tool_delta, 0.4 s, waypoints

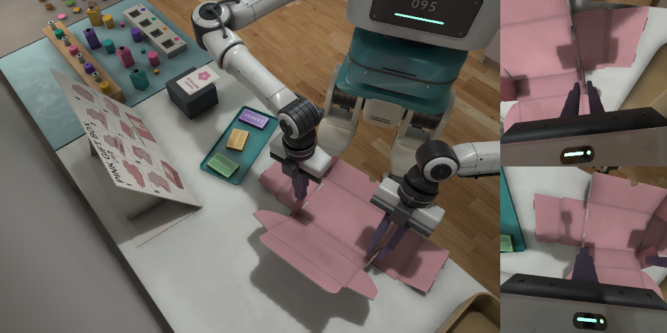R 82 820 458, 7 100 -7, 77 -9 -63, 0. L 244 837 315, -26 92 -31, 78 1 -63, 18. Base. Camera 910, -4 84 55, 100 5 0

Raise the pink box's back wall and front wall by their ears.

R502498506501501500500 L520502461509547499490 B500500500
